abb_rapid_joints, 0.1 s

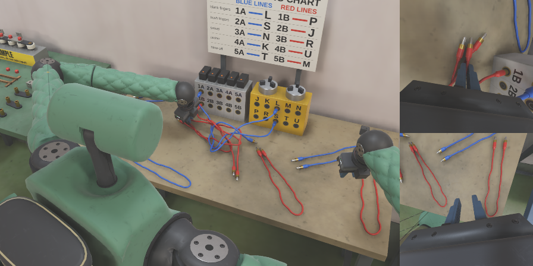R joints 76 73 -70 124 86 -74 11, 677 -332 178, 32 27 -91, 64 -76 0, 27. L joints 88 62 -101 117 60 -79 151, 738 363 27, 34 20 -92, 94 -2 34, 5. Torso joints 636. Base. Camera -256 -527 1076, 58 49 -65, 62 -78 -3
T_ROB_R: MoveAbsJ [76.3,72.7,-70.0,124.4,85.6,-73.6,11.2], vmax, fine, tool0;
T_ROB_R: g_MoveTo 26.7;
T_ROB_L: MoveAbsJ [88.5,62.4,-101.2,117.4,59.5,-78.5,151.4], vmax, fine, tool0;
T_ROB_L: g_MoveTo 4.7;
Set_torso [636.1];
Set_base [0.0,0.0,0.0];

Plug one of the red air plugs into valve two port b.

T_ROB_L: g_MoveTo 0.0;
